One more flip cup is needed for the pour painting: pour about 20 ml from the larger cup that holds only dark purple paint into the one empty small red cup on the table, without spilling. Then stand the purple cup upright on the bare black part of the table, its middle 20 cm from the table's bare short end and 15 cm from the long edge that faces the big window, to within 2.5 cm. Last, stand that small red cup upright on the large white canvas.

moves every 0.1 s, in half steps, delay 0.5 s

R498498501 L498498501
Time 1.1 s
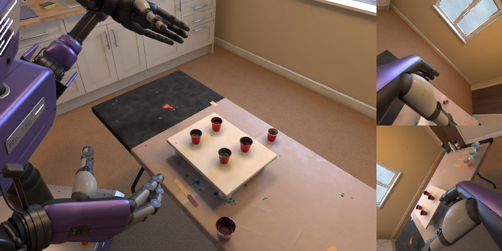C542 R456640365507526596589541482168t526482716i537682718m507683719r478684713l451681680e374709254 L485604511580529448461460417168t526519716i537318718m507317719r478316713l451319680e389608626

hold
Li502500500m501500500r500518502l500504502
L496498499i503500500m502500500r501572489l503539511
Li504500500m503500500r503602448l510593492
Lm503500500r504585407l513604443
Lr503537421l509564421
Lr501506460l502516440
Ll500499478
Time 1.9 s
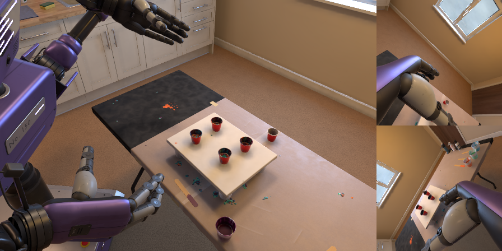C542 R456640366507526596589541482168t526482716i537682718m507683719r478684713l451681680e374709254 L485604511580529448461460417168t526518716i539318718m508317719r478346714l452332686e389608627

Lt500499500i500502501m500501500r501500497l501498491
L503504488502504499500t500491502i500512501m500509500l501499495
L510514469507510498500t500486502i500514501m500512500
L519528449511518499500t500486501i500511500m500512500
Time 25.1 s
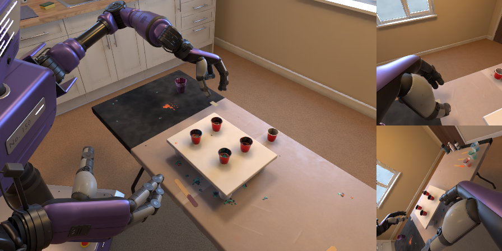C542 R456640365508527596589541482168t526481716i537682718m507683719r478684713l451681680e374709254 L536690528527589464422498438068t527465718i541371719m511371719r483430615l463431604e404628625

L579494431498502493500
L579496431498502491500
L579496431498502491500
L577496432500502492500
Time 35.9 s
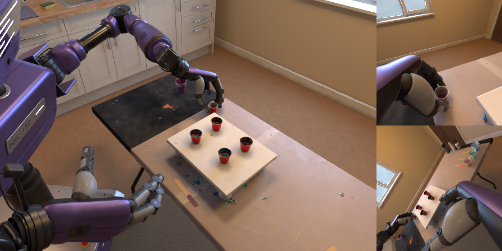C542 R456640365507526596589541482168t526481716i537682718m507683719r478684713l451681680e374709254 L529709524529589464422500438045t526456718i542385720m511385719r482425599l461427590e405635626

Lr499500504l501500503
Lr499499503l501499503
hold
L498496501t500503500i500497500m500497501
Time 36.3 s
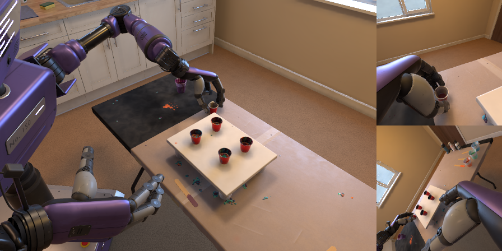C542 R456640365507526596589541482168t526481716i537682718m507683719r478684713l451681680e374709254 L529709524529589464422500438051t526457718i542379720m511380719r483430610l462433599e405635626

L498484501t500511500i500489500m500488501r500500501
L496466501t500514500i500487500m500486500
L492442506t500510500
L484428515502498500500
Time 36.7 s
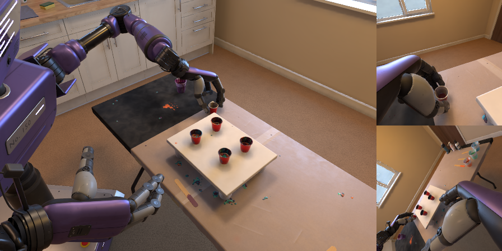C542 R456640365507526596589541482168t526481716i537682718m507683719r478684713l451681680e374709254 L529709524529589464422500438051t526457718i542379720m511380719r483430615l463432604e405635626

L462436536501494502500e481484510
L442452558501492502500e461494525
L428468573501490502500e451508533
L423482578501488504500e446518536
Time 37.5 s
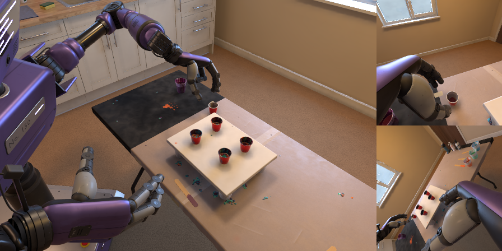C542 R455640365507526596589541482168t526481716i537682718m507683719r478684713l451681680e374709254 L518692536532589467426501433079t526471718i542366720m511365719r483430616l463432604e392632634

L425488578504488509500
L425484576504488509500
L425484576504488509500
L428486573504488507500
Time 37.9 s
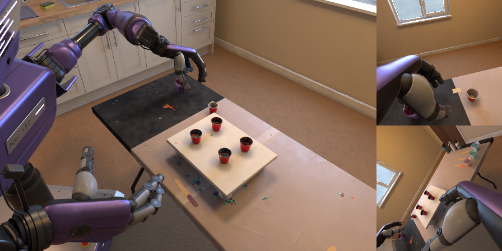C542 R456640365507526596589541482168t526481716i537682718m507683719r478684713l451681680e374709254 L502688552534589470432501427079t526471718i542366720m511365719r483430616l463432604e375640644

L442490560502490507500
L456492545502494507500
L476496523
L492498508
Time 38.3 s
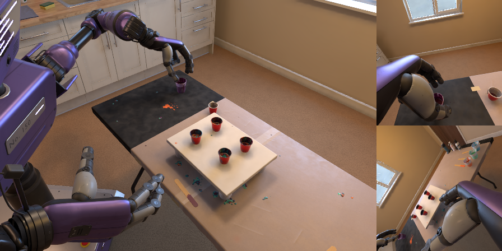C542 R456640365507526596589541482168t526481716i537682718m507683719r478684713l451681680e374709254 L486685569534590475439501421079t526471718i542366720m511365719r483430616l463432604e360649650

hold
hold
hold
hold
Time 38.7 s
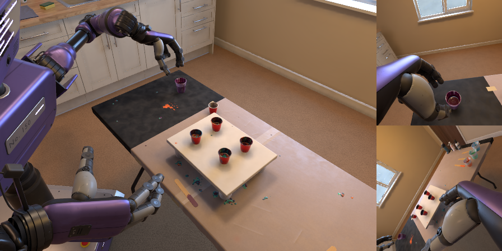C542 R456640365507526596589541482168t526481716i537682718m507683719r478684713l451681680e374709254 L477684579534591477443500418079t526471718i542366720m511365719r483430616l463432604e350656652

L513514491
L528534480
L540556473
L540564471500498500500e555470485
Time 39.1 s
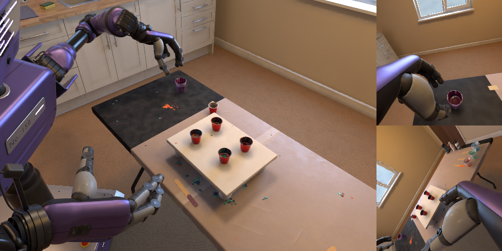C542 R456640365507526596589541482168t526481716i537682718m507683719r478684713l451681680e374709254 L477684579533592478443500418079t526471718i542366720m511365719r483430616l463432604e351655652

L528560480
L511548490t500494500i500505500m500504500
L499536496t500493500i500506500m500505500
L498526500i500506500m500505500
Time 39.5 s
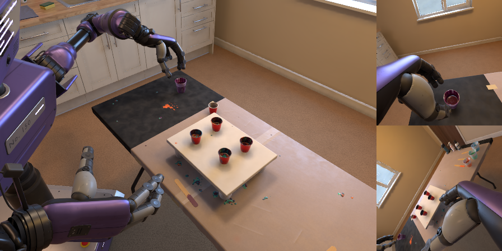C542 R456640365507526596589541482168t526481716i537682718m507683719r478684713l451681680e374709254 L482691576532592478443500418079t526471718i542366720m511365719r483430616l463432604e356652651

L498512500t500496500i500506500m500505500
Lt500496500i500506500m500505500
Lt500496500i500506500m500505500
Lt500496500i500507500m500505500
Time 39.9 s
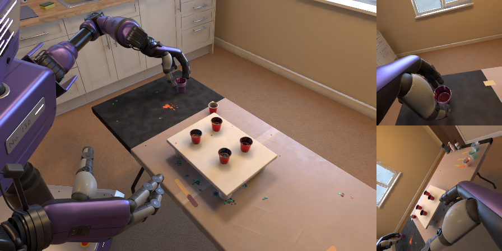C542 R456640365507526596589541482168t526481716i537682718m507683719r478684713l451681680e374709254 L487702573532592478444500417071t526466718i542370720m511369719r483430616l463432604e360651650

Lt500496500i500506500m500505500
Lt500495500i500507500m500505500
Lt500500499i500501499m500505500
Lm500505500
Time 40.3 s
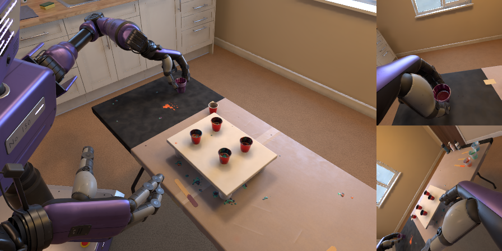C542 R456640365507526596589541482168t526481716i537682718m507683719r478684713l451681680e374709254 L487704573533592478444500417059t526461718i542377720m511375719r483430616l463432604e360652650

Lm500505500
Lt500498500i500501500m500499500
Lt500494500i499503500m500500499r500500498l500500499
Lt501491499i499504499m500501499r500500495l501499496
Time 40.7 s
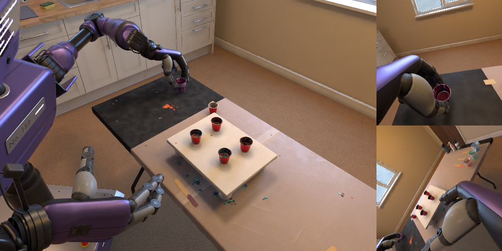C542 R456640365507526596589541482168t526481716i537682718m507683719r478684713l451681680e374709254 L487704573532592478444500417052t526459718i542382720m511382719r483430616l463432604e360652650

Lt501490499i499505499m500504499r500500495l501499495
Lr500500495l502499496
Li500506499m500504499r500499495l501499496
L498496500r500499495l501499496
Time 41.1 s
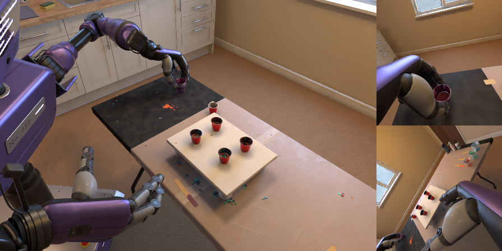C542 R456640365507526596589541482168t526481716i537682718m507683719r478684713l451681680e374709254 L487704573532592478444500417052t526460718i542382720m511383719r483430615l463432604e360652650

L498482500r500499495l500499496
L500464500500502500500i499505499r500499495l500499496
L505442495502506500500
L516432487503510503500r499499495l500499496
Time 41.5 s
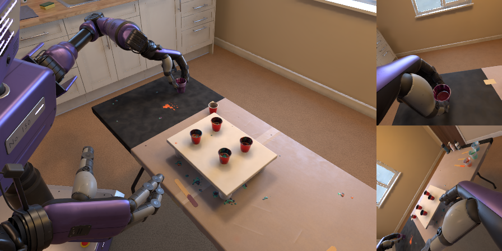C542 R456640365507526596589541482168t526481716i537682718m507683719r478684713l451681680e374709254 L487704573532592478444500417049t526458718i542382719m511384719r483430609l463430598e360652650

L536448472507520506500e559450478
L553474460511528507500r499498497l500499497e566446475
L563488454513532505500
L561490453514534503500r500497499l500499499
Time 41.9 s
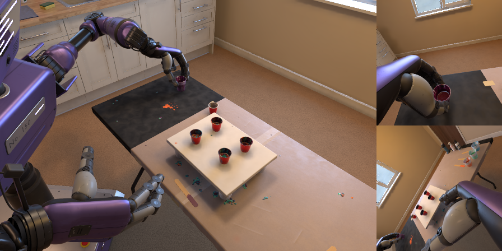C542 R456640365507526596589541482168t526481716i537682718m507683719r478684713l451681680e374709254 L487697572532592478442500418048t526458718i542383719m511384719r483429603l463429593e360650650

L561488453512534503500
L561490453510532500500
L561492453510532500500
L559492453510532500500e565470461
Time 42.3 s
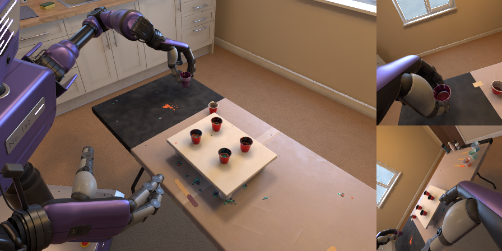C542 R456640365508526596589541482168t526481716i537682718m507683719r478684713l451681680e374709254 L497691565521595479428501431048t526458718i542383719m511384719r482427599l462428589e371641645

L559490453511532499500e567468455
L559490453511530499500
L554492458509528498500
L548494463507526498500
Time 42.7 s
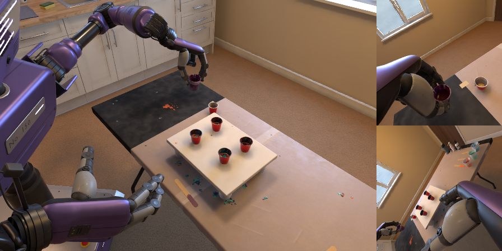C542 R456640365508526596589541482168t526481716i537682718m507683719r478684713l451681680e374709254 L510689555510598484412501452048t526458718i542383719m511384719r483425598l461427589e384633638

L536494472505518497500
L524494479503512495500
L511498490
hold
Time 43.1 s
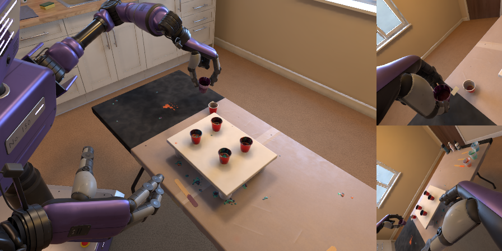C542 R456640365508526596589541481168t526481716i537682718m507683719r478684713l451681680e374709254 L522688545501600492403499475048t526458718i542383719m511384719r483425598l461427589e397626629

hold
hold
hold
hold
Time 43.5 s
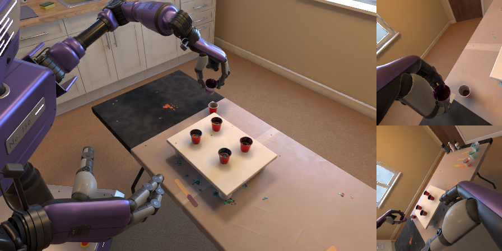C542 R456640365507526596589541482168t526481716i537682718m507683719r478684713l451681680e374709254 L528687540499600496401499486048t526458718i542383719m511384719r483425598l461427589e403624624

hold
hold
hold
hold
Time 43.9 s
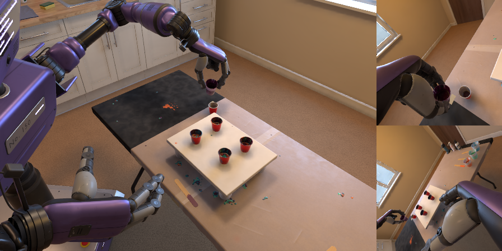C542 R456640365507526596589541482168t526481716i537682718m507683719r478684713l451681680e374709254 L528687540501600495401501486048t526458718i542383719m511384719r483425598l461427589e402625625

hold
hold
hold
hold
